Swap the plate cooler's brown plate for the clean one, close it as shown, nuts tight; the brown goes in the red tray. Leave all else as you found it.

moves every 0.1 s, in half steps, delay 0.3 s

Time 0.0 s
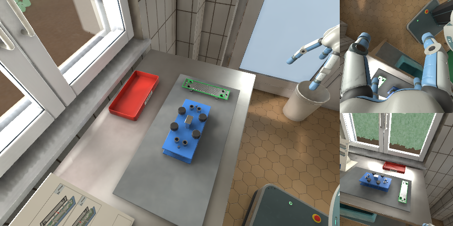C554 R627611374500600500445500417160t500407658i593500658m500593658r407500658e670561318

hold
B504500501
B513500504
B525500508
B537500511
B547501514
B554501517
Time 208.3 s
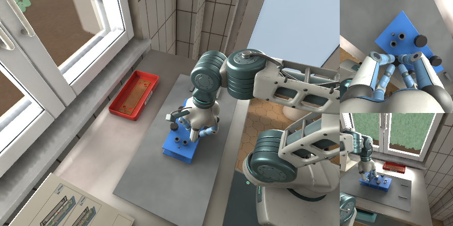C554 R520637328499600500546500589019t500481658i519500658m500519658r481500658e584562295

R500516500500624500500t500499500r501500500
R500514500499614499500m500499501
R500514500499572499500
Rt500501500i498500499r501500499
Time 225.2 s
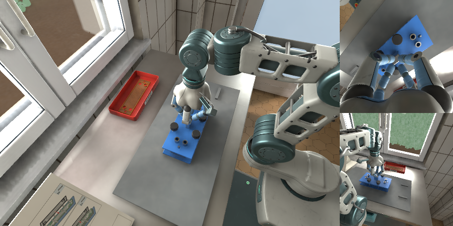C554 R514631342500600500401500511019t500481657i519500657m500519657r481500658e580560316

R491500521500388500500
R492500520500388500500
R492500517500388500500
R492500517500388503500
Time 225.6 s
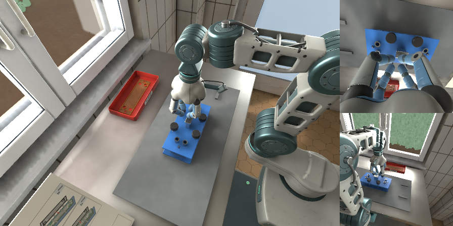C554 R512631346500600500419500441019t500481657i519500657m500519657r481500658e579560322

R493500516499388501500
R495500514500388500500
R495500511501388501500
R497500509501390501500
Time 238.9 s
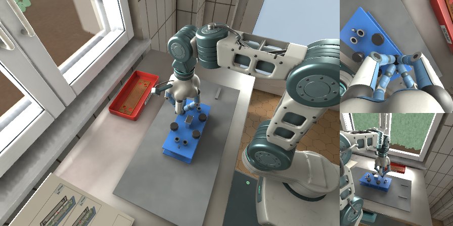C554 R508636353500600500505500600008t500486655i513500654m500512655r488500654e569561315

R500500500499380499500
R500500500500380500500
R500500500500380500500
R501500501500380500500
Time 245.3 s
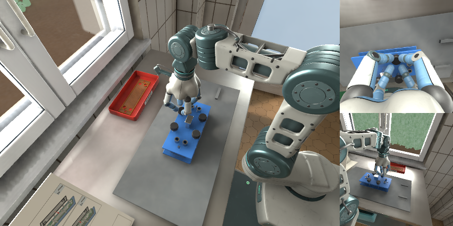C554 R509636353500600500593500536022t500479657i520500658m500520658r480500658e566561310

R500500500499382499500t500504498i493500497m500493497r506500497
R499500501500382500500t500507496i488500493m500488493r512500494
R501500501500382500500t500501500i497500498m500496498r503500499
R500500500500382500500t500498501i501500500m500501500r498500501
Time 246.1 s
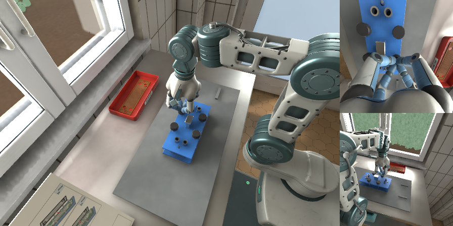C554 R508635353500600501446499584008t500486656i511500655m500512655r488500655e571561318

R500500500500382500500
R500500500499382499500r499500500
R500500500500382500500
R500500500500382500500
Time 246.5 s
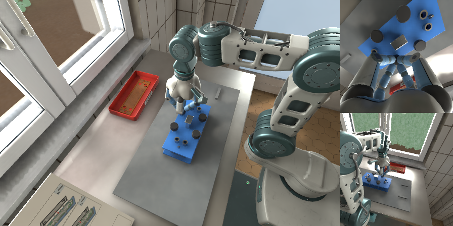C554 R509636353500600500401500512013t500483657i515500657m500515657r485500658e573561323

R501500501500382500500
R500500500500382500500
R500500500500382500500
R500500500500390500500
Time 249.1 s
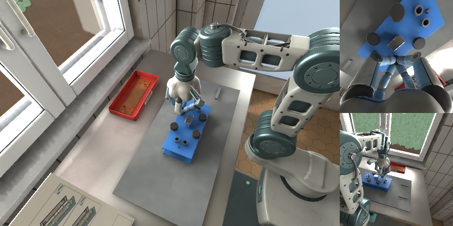C554 R509637353499600500410499544011t500485656i515500655m500515656r485500656e573561322

R500512500499572499500t500511493i482500489m500482489r519500488
R500496500497530497500t500497499i500500498m500500498r501500497
R500494500t500487502i513500502m500513502r487500502
R500496500500502500500t500484504i518500504m500517504r483500504
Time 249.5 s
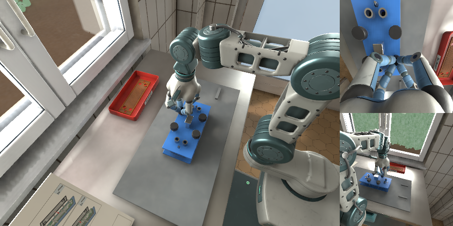C554 R509637353499600501473499596011t500485656i515500655m500514656r485500656e571561318

Rm500514503r486500503
hold
R500502500
R500506500t500499500
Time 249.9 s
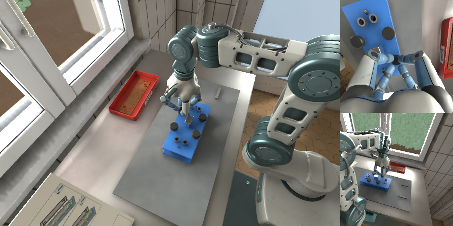C554 R509636353500600500486500599028t500475657i522500656m500523657r477500657e570561317

R500512500
R500518500
R500518500
R500514500t500505500i495500500m500495500r505500500
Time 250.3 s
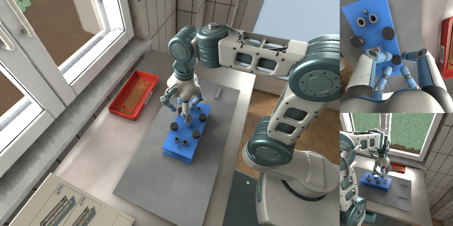C554 R509637353500600500486500599039t500471658i529500657m500529658r471500657e570561317

R500508500
R500504500t500505500i495500500m500495500
R500502500t500505500i495500500m500495500r505500500
Rt500505500i495500500m500495500r505500500
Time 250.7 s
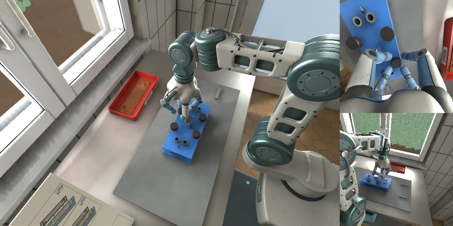C554 R508640353500600500486500599037t500472658i528500658m500528658r472500657e569561317

Rt500501500i495500500m500499500r505500500
Rt500506497i491500496m500490496r509500496
Rt500518490i474500485m500473485r525500485
R500502500500504500500t500527483i461500472m500460472r539500472
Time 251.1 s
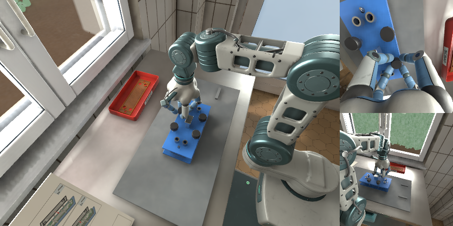C554 R509640353500600500486500599026t500478658i523500658m500523658r477500658e569561317

R500500500500524500500t500529482i459500469m500458469r541500470
R500500500500546500500t500528482r540500470
R500500500500552500500
R500498500500548500500
R503498503500532500500t500526484i461500471r542500469
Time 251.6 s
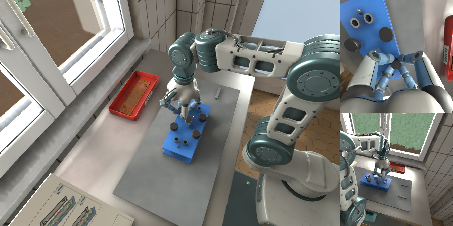C554 R508641353500600500493500600022t500480657i521500657m500521657r479500657e569561317

hold
R504500501499510501500
hold
hold
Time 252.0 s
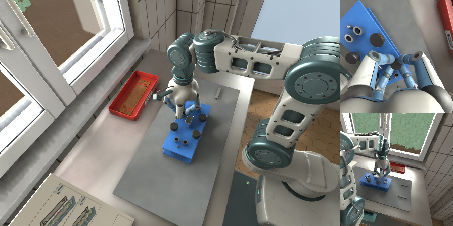C554 R508641353500600500520499598022t500481656i519500657m500522657r478500657e568561316

R504498501500504500500t500520489i470500480m500466478r534500478
R504498501500500500500t500507497i489500495m500488495r513500495
Rt500499500i501500500m500501500r499500500
Rt500497500i503500500m500503500r497500500
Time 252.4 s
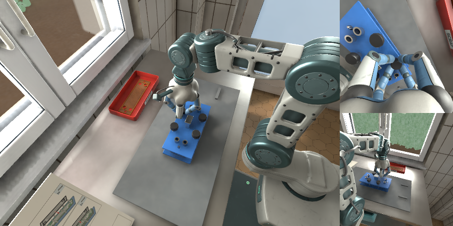C554 R508641353500600500520500598022t500481656i519500657m500522657r478500657e568561316

R501498501t500496499i504500499m500505499r495500499
R501492501t500494500i506500499m500505499r494500499
R501480501t500494501i506500500m500504500r496500500
R500470500t500496501m500502500
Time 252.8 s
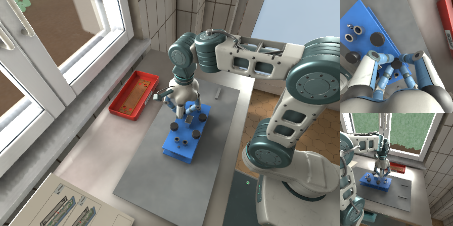C554 R508640353500600500519500598028t500478657i523500658m500525658r476500658e569561316

R500466500i502500501
R501468499499492499500t500505500i495500500m500495500r505500500
R501478496499456499500t500511500i489500500m500489500r512500500
R501488493500416500500t500511500i488500500m500489500
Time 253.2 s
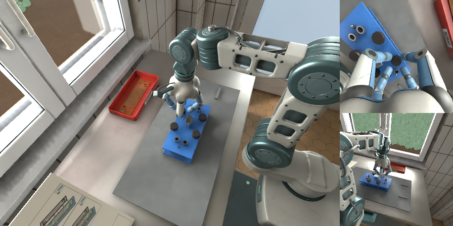C554 R509635353500600500521500598039t500471657i529500657m500529657r471500657e570561315

R505494489500396500500t500502499i494500498m500495498r505500498
R509498481500394500500t500512494i481500490m500481490r519500490
R514500474500394500500t500504498i494500497m500494497r506500497
R515500470500394500500t500513494i482500490m500482490r519500490
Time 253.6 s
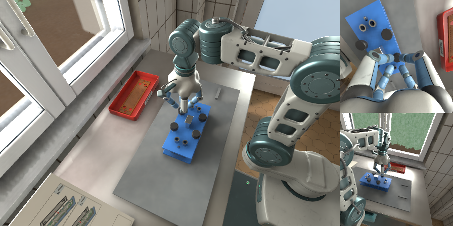C554 R509631353500600500489500599021t500480657i520500657m500521657r480500657e571560316

R516500466500394500500t500512493i481500488m500480488r519500488
R515500464500394500500t500506497i489500494m500489494r511500494
R516500463499394499500t500499501i499500500m500498500r501500500
R518500461500394497500t500494503i506500503m500505503r494500503
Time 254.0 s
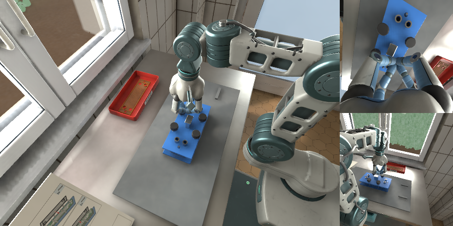C554 R512631346499600500415499553003t500488653i509500652m500511653r491500652e579560317

R519500463500394500500t500495504i507500505m500506504r493500505
R516500463500394500500t500497502i503500502m500503502r497500502
R516500466499394499500t500510495i486500492m500486492r514500492
R513500469499394499500t500505498i493500497m500493497r507500497
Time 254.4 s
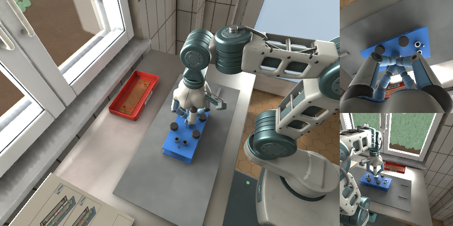C554 R515631339500600500401500487007t500486655i511500654m500513654r489500654e584561318

R514500474500394500500t500511494i483500490m500483490r516500490
R512500479500398500500t500496502i505500503m500504502r495500503
R507500484500414500500t500497501i503500501m500502501r497500501
R504500490500436500500t500497502i504500502m500504502r495500502
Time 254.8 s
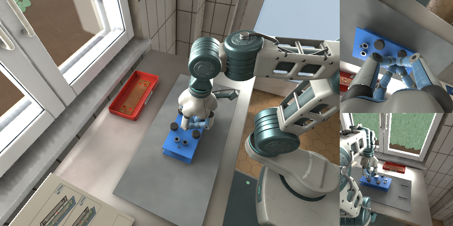C554 R518631332500600500440500420005t500488655i510500654m500511654r490500654e589561321

R503500494500464500500t500502499i497500498m500496498r503500498
Rt500509496i487500493m500487493r513500493
Rt500513493i481500489m500480489r519500489
Rt500508496i487500493m500486492r513500493
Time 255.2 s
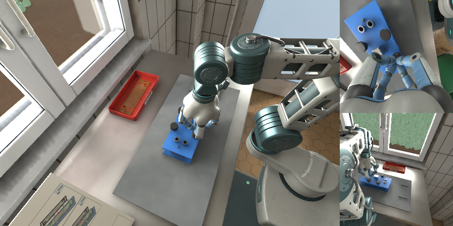C554 R520631328500600500503500400010t500485656i513500655m500514656r486500655e592561324

Rt500495503i508500504m500506503r493500504
Rm500507503r492500504
hold
Rm500503501
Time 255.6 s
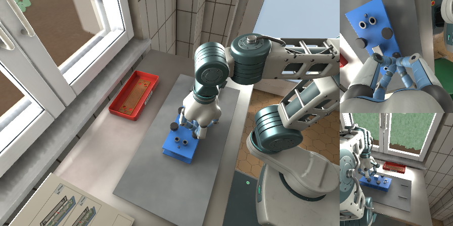C554 R520631328500600500505500400003t500489655i510500654m500511654r490500654e592561324

R500502500i501500500
R500518500
R500534500i499500500m500499500r501500500
R499542501
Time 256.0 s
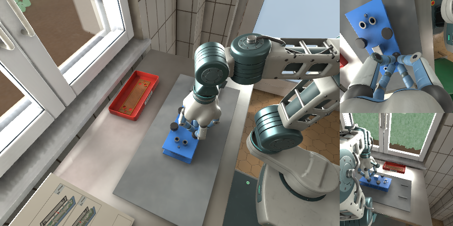C554 R520631328500600500505500400014t500484657i517500657m500517657r483500657e592561324

R499540501500508500500
R500530500500548500500
R500530500499592499500
R500530500499614499500t500499501i500500501m500500501
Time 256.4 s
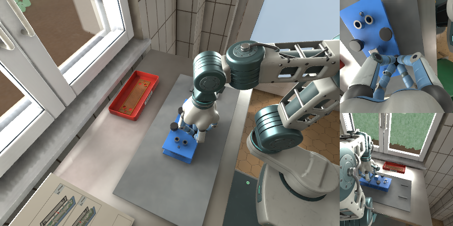C554 R520637328499600500503500400013t500485657i516500657m500517657r484500657e591561324

R500530500499618499500t500501499i497500499m500496498r504500498
R500530500497618497500t500506497i491500496m500490495r511500495
R500530500499618499500t500510495i485500492m500484491r516500491
R500528500499620499500t500515492i477500487m500477486r523500486
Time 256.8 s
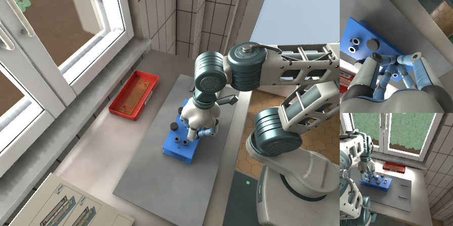C554 R520637328499600500442500418013t500485657i516500656m500517657r484500657e591561321

R499528499499620499500t500518490i472500482m500472482r528500482
R499528499499620499500t500520488i469500480m500469479r531500479
R499528499499620499500i469500479
R497528500497620497500
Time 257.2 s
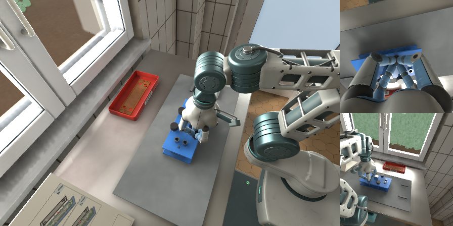C554 R520637328499600500400499491011t500485656i516500656m500515656r486500656e591562315

R497528500497620497500r531500478
R497528500499620499500
R497524500499612499500r531500479
R497510500499572499500t500513492i478500486m500478486r521500486
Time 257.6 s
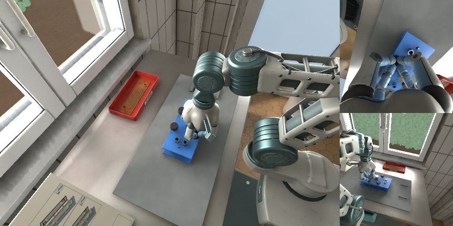C554 R520637328499600500429499571011t500485656i515500656m500515656r486500656e589562308

R499494501499530499500t500498499i498500497m500498497r502500497
R499492501t500487501i512500501m500512501r487500501
R500494500t500484503i517500503m500517503r484500502
Ri514500504m500514503
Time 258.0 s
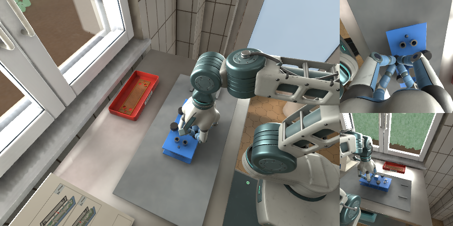C554 R520637328500600500485500599008t500486654i513500654m500514655r486500655e587562302

Rt500496501r494500501
R500502500
R500506500
R500512500
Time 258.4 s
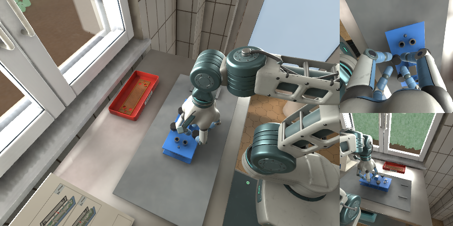C554 R520636328500600500486500599038t500471657i528500657m500528657r471500657e587562302

R500518500
R500518500
R500514500t500504500i495500500m500496500r504500500
R500508500
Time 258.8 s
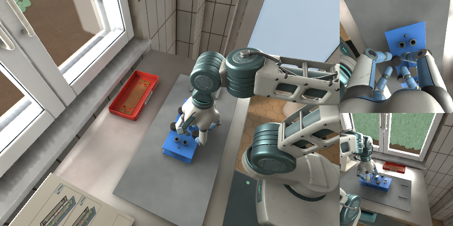C554 R520638328500600500486500599039t500471657i528500657m500529657r471500657e586562302

R500506500t500505500i495500500r504500500
Rt500505500i495500500m500496500r504500500
Rt500505500i495500500r504500500
Rt500499500i500500499m500496500r504500500
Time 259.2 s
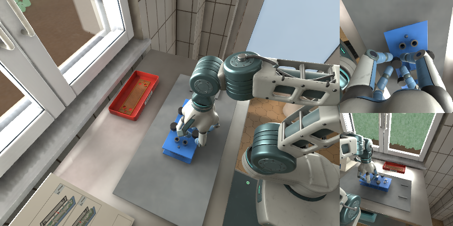C554 R520640328500600500486500599032t500474657i525500658m500525657r474500657e586562302

Rt500505498i491500496m500492497r508500497
Rt500517491i474500485m500476487r524500486
Rt500522488i467500480m500470481r530500481
Rm500471482
Ri469500481
hold
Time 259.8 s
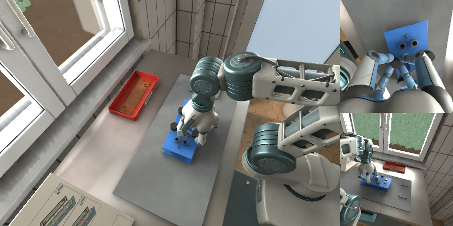C554 R520641328500600500486500599024t500479657i522500657m500522657r479500657e586562302

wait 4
R500498500500504500500
R500498500500524500500
R500498500500546500500
R500498500500552500500t500522488i465500478m500468479r532500479
R500498500500546500500t500524486i462500474m500464475r536500475
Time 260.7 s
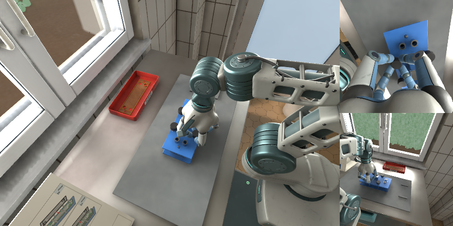C554 R520641328500600500490500599024t500479656i521500657m500521656r479500657e586562302

R500498500500530500500t500526484i459500470m500461471r539500471
hold
hold
Rr540500471
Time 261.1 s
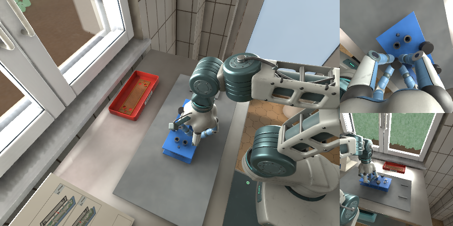C554 R520641328500600500520500598023t500480656i520500657m500521656r479500657e585562300

hold
R500498503
R500496503
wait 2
R500496503500506500500t500514493i478500488m500478488r522500488
R500496503500500500500t500501500i499500500m500501500r499500500
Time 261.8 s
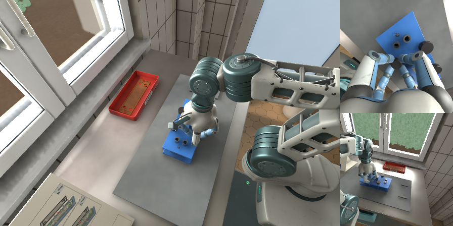C554 R520641328500600500520500598023t500480656i520500657m500521656r479500657e585562300

Rt500498500i502500500m500502500r498500500
Rt500496500i504500500m500504500r496500500
R500496500t500497499i503500499m500504499
R500492500m500503500
R500482500r498500500
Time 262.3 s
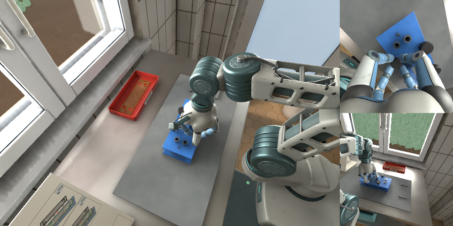C554 R520640328500600500518500598027t500477657i523500658m500523657r477500657e585562300

R500472500t500499500i503500500r498500500
R501466499t500498501m500502501r498500500
R500466500500492500500t500503502i497500501m500496501r504500501
R496476502500454500500t500508502m500492501r504500501
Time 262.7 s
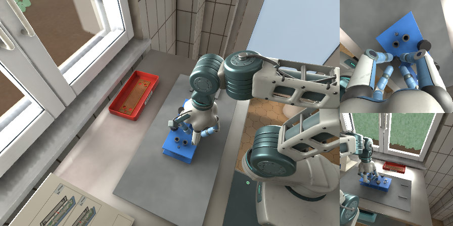C554 R520637328500600500520500598033t500474656i525500657m500527657r473500657e586562300

R492488503500414500500t500504500m500496500r504500500
R487496505500394500500t500504500i495500500m500495500r506500500
R483498509500392500500t500504498i496500498m500496498r504500498
R476500510500392500500t500512495i485500493m500484493r515500493
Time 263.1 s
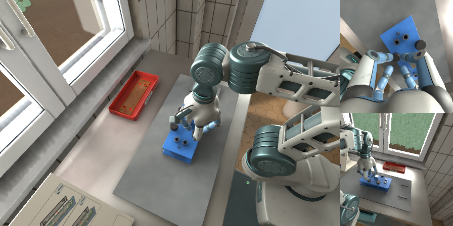C554 R520632328500600500506500600028t500477658i525500657m500524658r475500658e586562301

R473500511500390500500t500504498i494500497m500494497r506500497
R472500512500390500500t500508496i485500493m500486493r515500493
R471500513500392500500t500497502i503500502m500503502r497500502
R468500513500392500500t500503498i494500497m500494497r506500497
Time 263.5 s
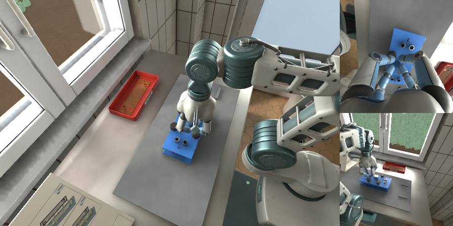C554 R516631330500600500433500574013t500484656i518500655m500516655r482500655e585561308

R468500513500390500500t500493503i507500504m500508504r493500504
R469500512500390500500t500494503
R472500512500392500500
R476500510499392501500
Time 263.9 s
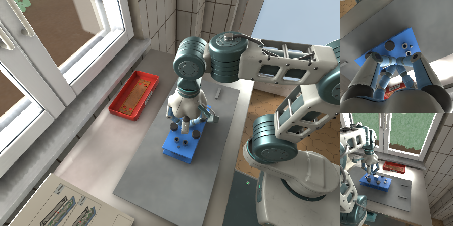C554 R509631333500600500400500502006t500487655i513500654m500512654r487500654e579560316

R480500509499394501500
R485500507501410501500
R489500503501434501500
R496500502500464500500
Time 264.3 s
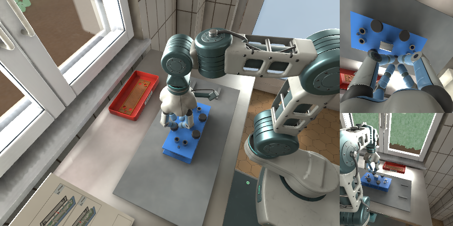C554 R503631335501600500430500428018t500481658i518500657m500518657r482500657e574561322

hold
hold
hold
hold
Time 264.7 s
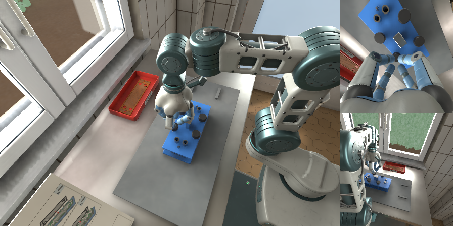C554 R501631336501600500474500403018t500481658i519500657m500519657r481500657e572561324

hold
hold
hold
R500502500
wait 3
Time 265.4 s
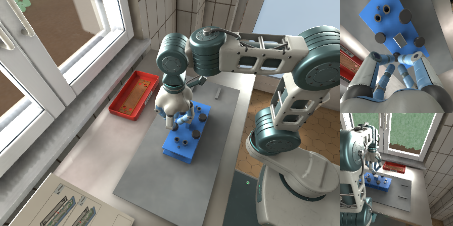C554 R501631336500600500474500403018t500481658i519500657m500519657r481500657e572561324

R501518499
R501538499
R500540500
R500530500499508501500
R500518500499548501500
